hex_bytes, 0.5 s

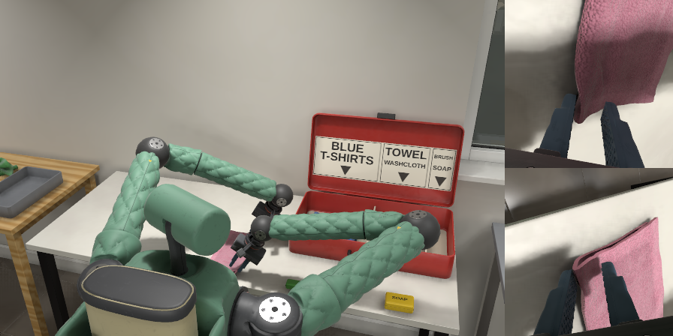R -86 1111 1452, -48 86 16, -82 -50 27, 26. L -13 1111 1672, -48 87 16, -82 -50 27, 26. Base. Camera 1146, -1 44 90, 100 3 0

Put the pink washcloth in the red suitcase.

7C390F6419828456568AB8399C06BD9F97AC9E68BD800800800
